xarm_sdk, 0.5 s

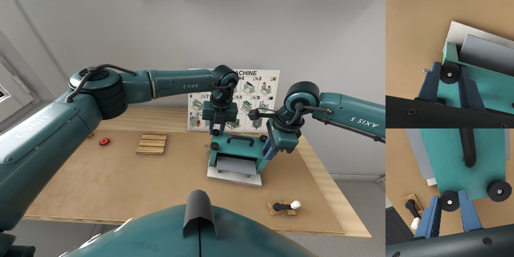R 401 -237 148, -1 0 -100, 99 -16 -1, 26. L 492 -73 147, -1 0 -100, -7 -100 0, 26. Base. Camera 111 3 541, 71 2 -71, 3 -100 0
right.set_servo_cartesian([401.2, -237.2, 148.5, -179.6, 0.1, 81.0])
right.set_gripper_position(200)
left.set_servo_cartesian([492.1, -72.6, 146.9, 179.8, 0.6, -4.2])
left.set_gripper_position(200)
base.move(0.0, 0.0, 0.0)

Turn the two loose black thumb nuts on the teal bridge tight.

right.set_servo_cartesian([401.2, -237.2, 148.5, -179.6, 0.1, 79.5])
right.set_gripper_position(309)
left.set_servo_cartesian([491.9, -72.4, 146.2, 179.8, 0.6, -4.7])
left.set_gripper_position(308)
